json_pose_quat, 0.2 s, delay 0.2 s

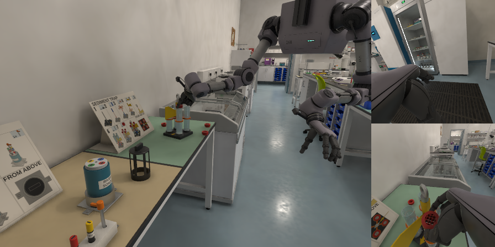R 568 -384 1007, 40 -40 -82, -78 -62 -8, 22, tips 14 21 124, 23 71 126, 5 43 69, -11 40 61, -27 38 56. L 325 316 931, 44 12 -89, -16 -96 -21, 96, tips 15 12 123, 26 -105 124, 5 -106 125, -16 -106 122, -40 -102 103. Base. Camera 1110 779 1284, -43 -86 -29, -89 45 0
{"right": {"position": [0.568, -0.384, 1.007], "rotation": [0.093, 0.854, -0.428, 0.281], "gripper": 0.022, "thumb": [0.014, 0.021, 0.124], "index": [0.023, 0.071, 0.126], "middle": [0.005, 0.043, 0.069], "ring": [-0.011, 0.040, 0.061], "little": [-0.027, 0.038, 0.056]}, "left": {"position": [0.325, 0.316, 0.931], "rotation": [0.087, -0.966, 0.104, -0.219], "gripper": 0.096, "thumb": [0.015, 0.012, 0.123], "index": [0.026, -0.105, 0.124], "middle": [0.005, -0.106, 0.125], "ring": [-0.016, -0.106, 0.122], "little": [-0.040, -0.102, 0.103]}, "base": [0.000, 0.000, 0.000]}

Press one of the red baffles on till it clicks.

{"right": {"position": [0.568, -0.384, 1.010], "gripper": 0.007, "thumb": [0.017, 0.036, 0.121], "index": [0.022, 0.058, 0.122], "middle": [0.005, 0.043, 0.065], "ring": [-0.011, 0.042, 0.056], "little": [-0.027, 0.039, 0.053]}, "left": {"position": [0.325, 0.315, 0.931]}}
